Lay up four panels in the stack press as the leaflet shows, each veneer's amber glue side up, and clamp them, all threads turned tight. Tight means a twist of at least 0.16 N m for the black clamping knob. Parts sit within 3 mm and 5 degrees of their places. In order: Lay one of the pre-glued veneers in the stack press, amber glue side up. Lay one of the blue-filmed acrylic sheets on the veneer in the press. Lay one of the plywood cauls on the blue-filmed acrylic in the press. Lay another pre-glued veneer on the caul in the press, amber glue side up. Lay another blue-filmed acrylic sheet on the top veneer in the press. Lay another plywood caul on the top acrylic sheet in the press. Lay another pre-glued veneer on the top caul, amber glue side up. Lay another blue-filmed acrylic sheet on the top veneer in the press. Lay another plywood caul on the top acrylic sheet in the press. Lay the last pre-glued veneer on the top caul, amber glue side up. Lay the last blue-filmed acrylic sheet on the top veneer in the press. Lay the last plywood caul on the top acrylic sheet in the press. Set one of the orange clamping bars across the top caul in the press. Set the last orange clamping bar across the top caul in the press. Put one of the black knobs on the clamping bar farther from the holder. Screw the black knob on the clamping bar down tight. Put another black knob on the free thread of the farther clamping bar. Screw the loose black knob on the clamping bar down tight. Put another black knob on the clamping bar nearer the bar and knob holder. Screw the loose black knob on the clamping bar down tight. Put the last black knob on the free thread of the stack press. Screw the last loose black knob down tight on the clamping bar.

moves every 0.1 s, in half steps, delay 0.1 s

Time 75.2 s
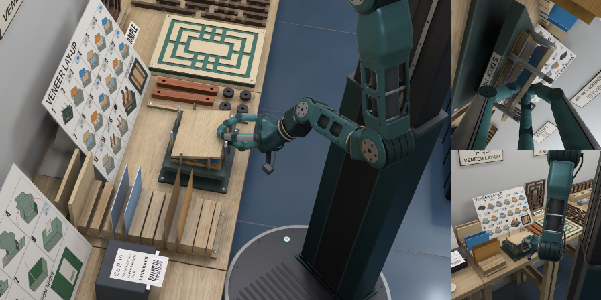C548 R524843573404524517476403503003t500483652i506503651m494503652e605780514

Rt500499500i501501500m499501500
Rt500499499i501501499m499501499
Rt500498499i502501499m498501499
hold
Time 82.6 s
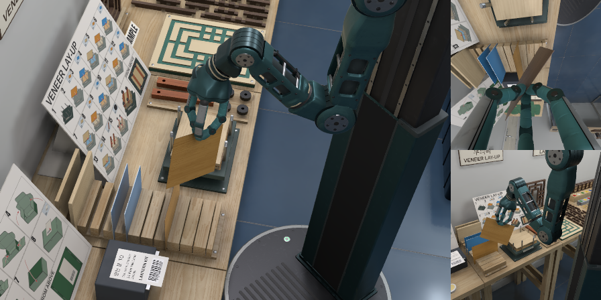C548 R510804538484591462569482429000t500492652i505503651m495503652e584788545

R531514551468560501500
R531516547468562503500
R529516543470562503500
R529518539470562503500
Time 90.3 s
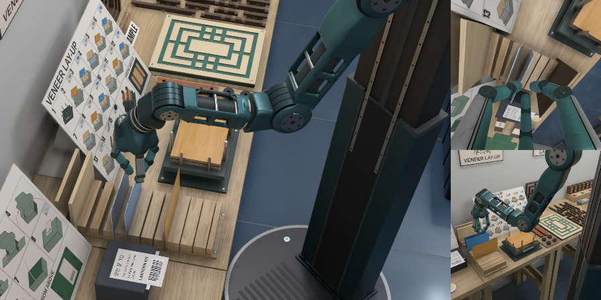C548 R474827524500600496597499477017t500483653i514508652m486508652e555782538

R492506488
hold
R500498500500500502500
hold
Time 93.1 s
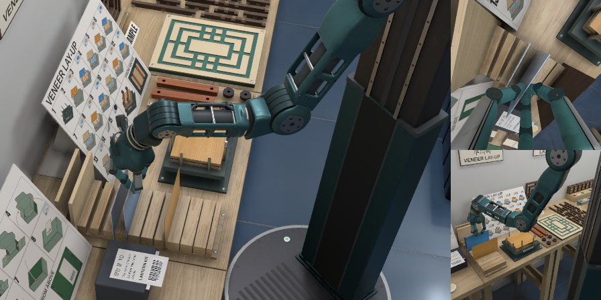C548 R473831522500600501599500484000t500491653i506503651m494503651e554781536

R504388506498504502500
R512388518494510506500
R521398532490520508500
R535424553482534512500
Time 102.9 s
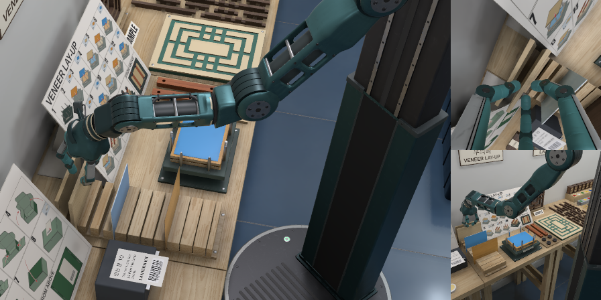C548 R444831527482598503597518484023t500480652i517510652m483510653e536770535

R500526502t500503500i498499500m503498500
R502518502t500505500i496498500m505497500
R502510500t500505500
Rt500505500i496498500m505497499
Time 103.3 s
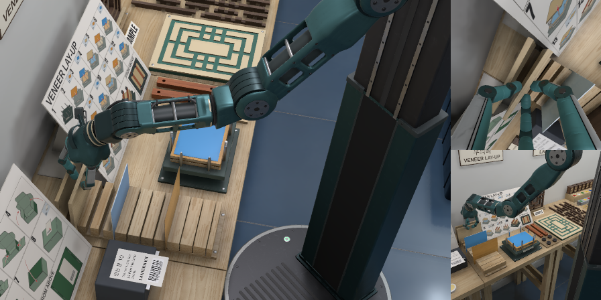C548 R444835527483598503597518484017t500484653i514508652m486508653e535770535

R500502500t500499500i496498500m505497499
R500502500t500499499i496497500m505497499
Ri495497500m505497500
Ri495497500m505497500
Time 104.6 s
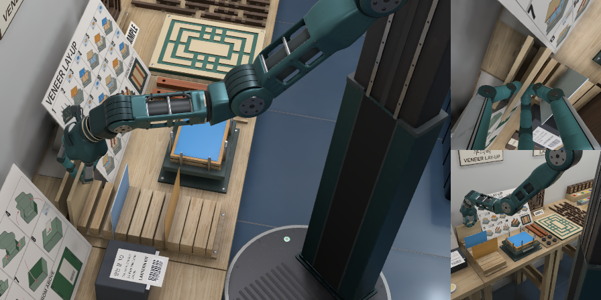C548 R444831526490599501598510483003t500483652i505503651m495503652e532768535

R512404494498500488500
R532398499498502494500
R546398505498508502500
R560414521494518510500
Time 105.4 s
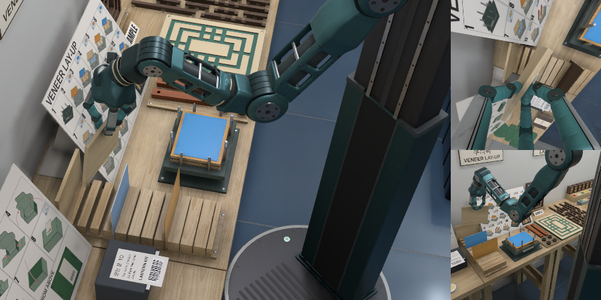C548 R460798535481598491590513459003t500483652i505503651m495503652e542775539

R555500563462550523500
R553508555460550521500
R553514549460550521500
R553520541458550519500
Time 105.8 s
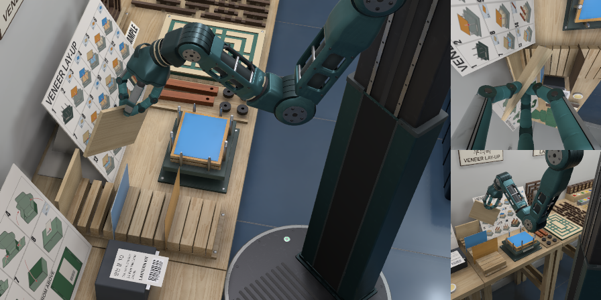C548 R471798547459588475567510426003t500484652i505503651m495503652e560784546

R551522537456550517500
R551522537456548515500
R551522535456548515500
R553524531454548513500
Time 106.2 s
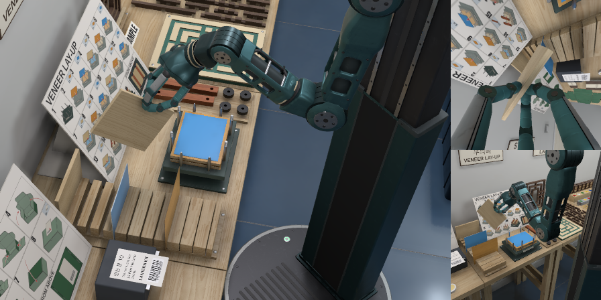C548 R481802556439572467536488408003t500484652i505503651m495503652e579788547

R556524527454548513500
R556524527454548511500
R556524525452548509500
R556524521450546509500
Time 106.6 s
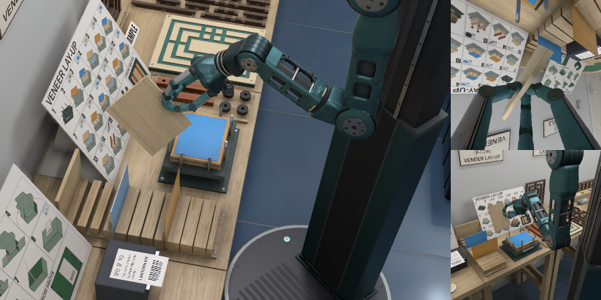C548 R492807562422555470506458410003t500484652i505503651m495503652e595788542

R556524519450546507500
R556524519450546507500
R556526517450546505500
R556528513450544505500
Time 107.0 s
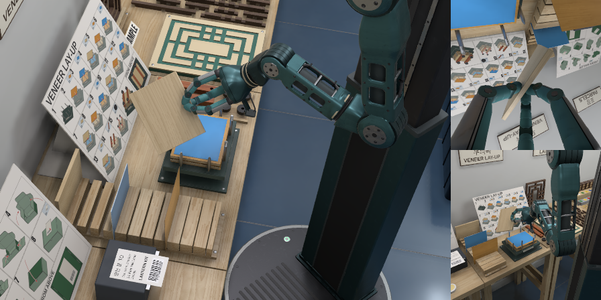C548 R504812567411541481481427434003t500484652i505503651m495503652e607785534

R554526513452544507500
R554526513452546507500
R554528513452548505500
R550528511458544503500
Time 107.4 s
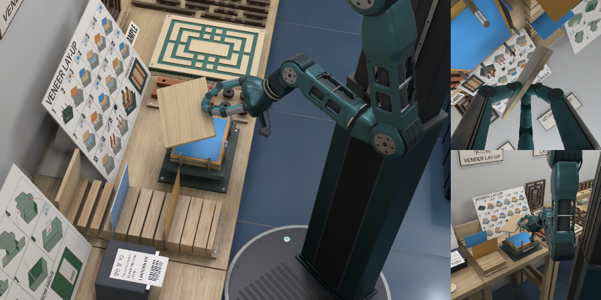C548 R515817570406534499468409473003t500484652i505503651m495503652e612781523

R544526509466538503500
R532520507474526502500
R520514506484516500500
R508506504494508500500
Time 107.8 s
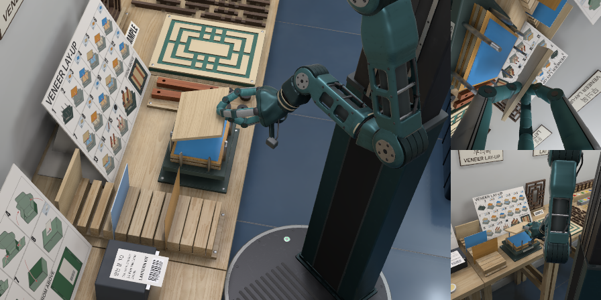C548 R523822573407534514466406503003t500484652i505503651m495503652e612778514

hold
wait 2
R500498500
hold
hold
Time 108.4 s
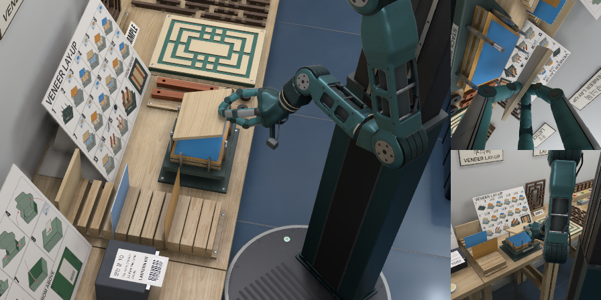C548 R524823573407535515466406505003t500484652i505503651m495503652e611778513

hold
R500506500
R500514500500502500500
R500526500
R502538498500502502500
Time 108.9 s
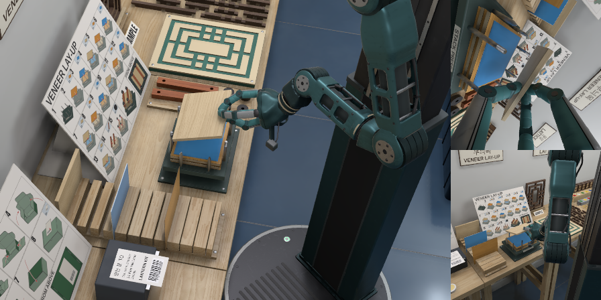C548 R524825573408535516466406505003t500484652i505503651m495503652e612778513

R502546498502502506500
R502548500502502508500
R502544500504500510500
R504536500502500510500
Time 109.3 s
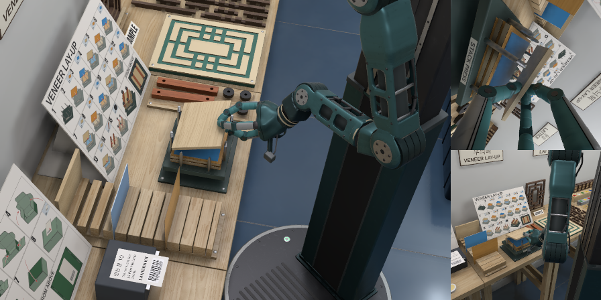C548 R524834573406530517470405505003t500484652i505503651m495503652e610779513

R504526500502500508500
R502518500502500506500
R500512500502500504500
R500506500t500519490i478487483m522487482
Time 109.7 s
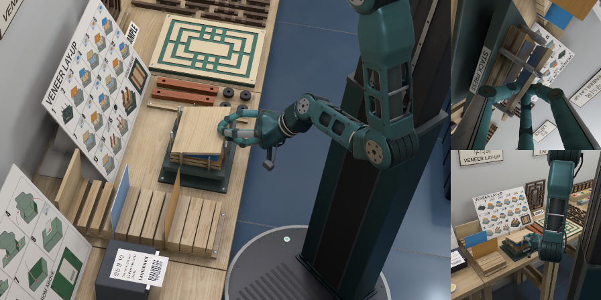C548 R525839573405525517476403503003t500484652i505503651m495503652e607779513

R500502500500500502500t500507497i492495495m508495495
R500502500t500499500i501500500m499500500
Rt500499500
Rt500499499i501501499m499501499
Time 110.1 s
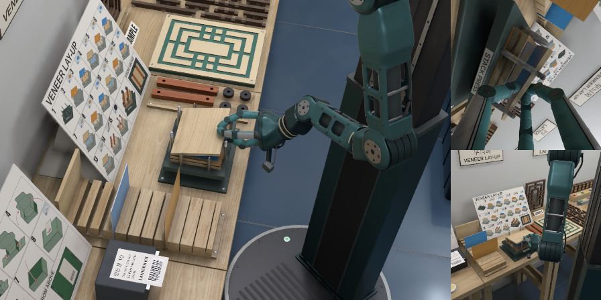C548 R524840573404524517477403503007t500481652i507504652m493504652e606780513

Rt500499499i501501499m499501499
Rt500499499i502501499m498501499
Rt500499500i501501500m499501500
hold
R502500500
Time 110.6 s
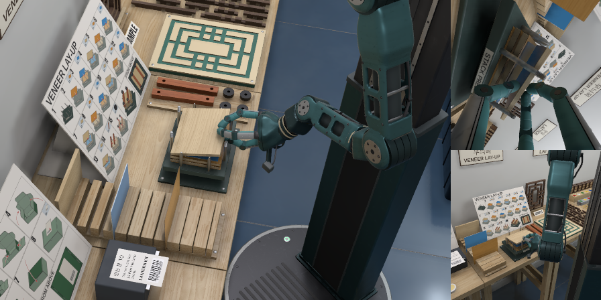C548 R524840573404524517477403503011t500479652i509505651m491505651e606780513

R506500498
R510502498t500501499
R518504496
R526502494498500498500
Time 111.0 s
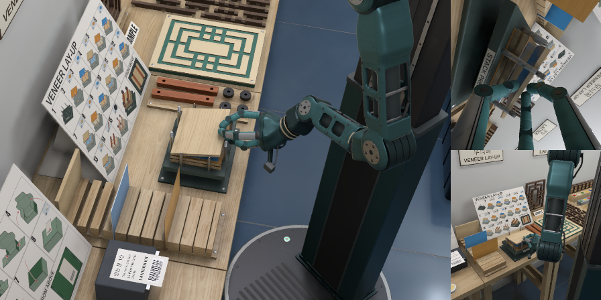C548 R526840573404524517477403503012t500478652i509505651m491505652e605779512

R530490495498498490500
R530474495498496480500t500501500i501500500m499500500
R524460494501490472500t500501501i505503501m494503501
R516454492505482468500t500500501m495503501
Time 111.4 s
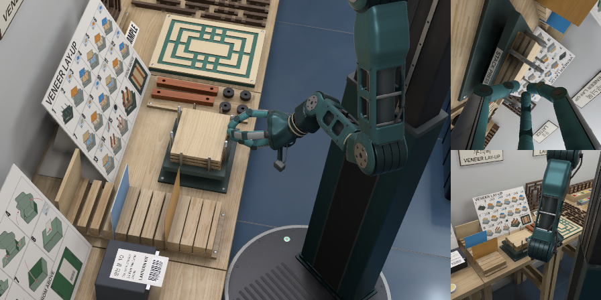C548 R532838572406531516469405504011t500479651i509505651m491505652e601778506

R502456492515466468500t500503501
R488464490527452472500t500501500i501500500m500500499
R472474487534438481500t500503498i495497498m505497497
R464484481538430485500t500502500i501500500m499500500
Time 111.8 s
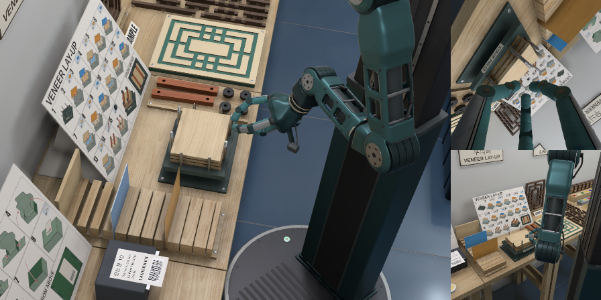C548 R533830570414550500450415484017t500481652i514508652m486508652e607778510

R458486477540426489500t500502499i498499499m502499499
R456486473540426491500t500506498i494497497m506497497
R457486471540426491500t500509496i488493494m512493494
R455488467540426493500i491495495m509495495
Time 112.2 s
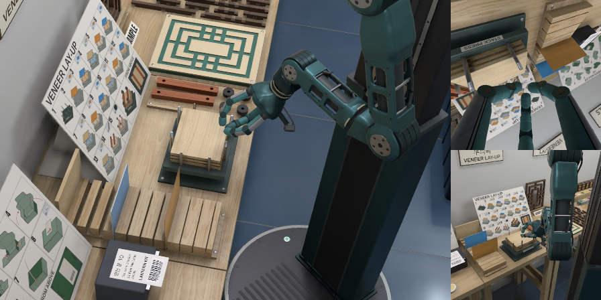C548 R525827564426562473465430438010t500484651i510506650m490506650e610782523

R451488461538424495500t500496503i507504504m493504504
R451490455538424495500
R451490451538426495500i507504503
R451492447538426497500
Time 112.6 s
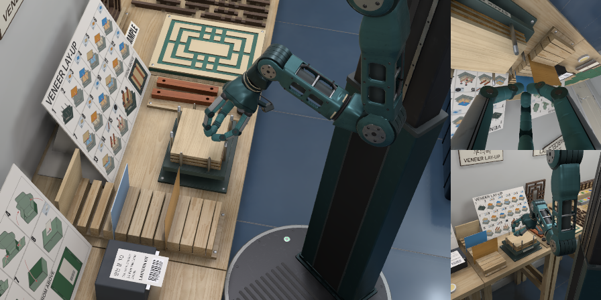C548 R516825555449575458505454411010t500486652i511506652m489506651e605786536

R451492443538424497500
R453494439540424497500
R455496433540426497500
R457500429540428497500
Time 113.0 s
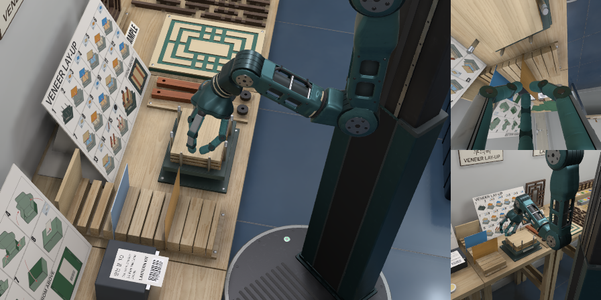C548 R507824543475589461553479418015t500484652i514508652m486508653e594788544

R459504427540426495500
R463508425540428495500
R469512429538436495500
R477514438534446495500
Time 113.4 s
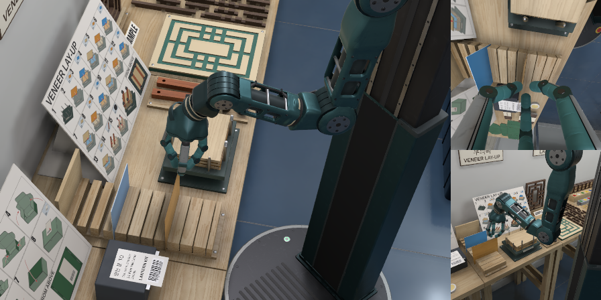C548 R499825528494598481589497454016t500484652i514508652m486508653e580788543

R485512456524460494500
R490510474514476496500
R496506488506488498500
hold
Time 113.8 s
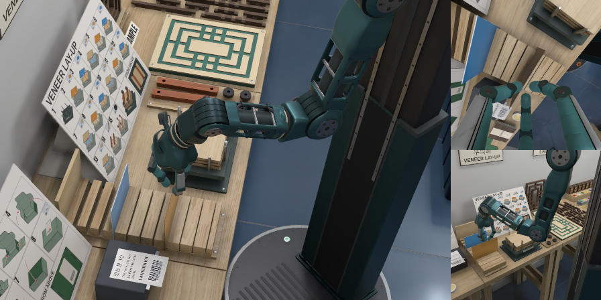C548 R496828519500600500598500482016t500484652i514508652m486508653e572787539

hold
hold
hold
R500504500
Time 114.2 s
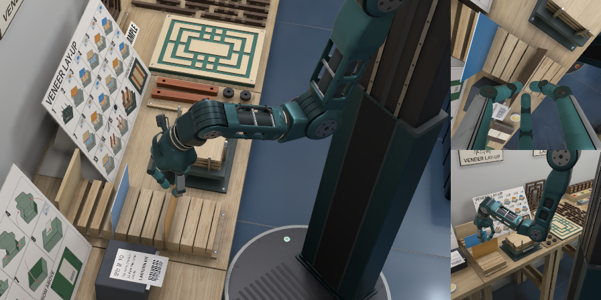C548 R496828518500600501599500484016t500484652i514508652m486508653e572787539

R500510500498502502500
R500518500
R500524500
R500524500
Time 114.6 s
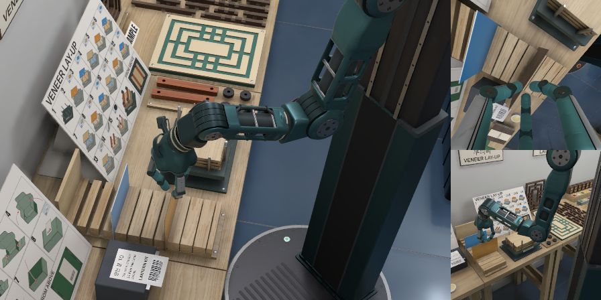C548 R496830518500600500599500484016t500484652i514508652m486508653e573787539

R502524500t500503500i498499500m503499500
R500516500t500505500i496498500m504497500
R500508500t500505500i496498500m505497500
R500502500t500505500i496497500m505497500
